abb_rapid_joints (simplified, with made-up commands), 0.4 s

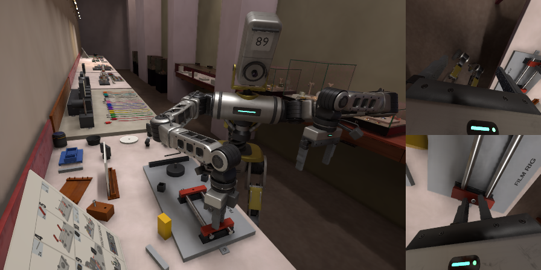R joints 84 19 -83 71 -97 93 166, 532 -88 888, 0 0 -100, -91 42 0, 22. L joints 120 51 -101 113 -67 95 -89, 381 199 1031, 0 0 -100, 50 -87 0, 110. Torso joints 354. Base. Camera 1021 -115 1354, -92 -7 -38, -10 99 7
T_ROB_R: MoveAbsJ [84.5,19.1,-82.9,71.0,-96.6,93.2,166.1], v10, fine, tool0;
T_ROB_R: g_MoveTo 22.4;
T_ROB_L: MoveAbsJ [120.5,51.1,-100.7,113.0,-67.3,94.8,-89.0], v10, fine, tool0;
T_ROB_L: g_MoveTo 110.0;
Set_torso [354.2];
Set_base [0.0,0.0,0.0];

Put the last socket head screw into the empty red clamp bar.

T_ROB_R: MoveAbsJ [87.3,20.9,-81.5,72.4,-94.6,96.3,164.1], v100, fine, tool0;
T_ROB_L: MoveAbsJ [120.5,51.0,-100.7,113.0,-67.3,94.8,-89.0], v10, fine, tool0;
Set_base [-0.1,0.0,0.0];
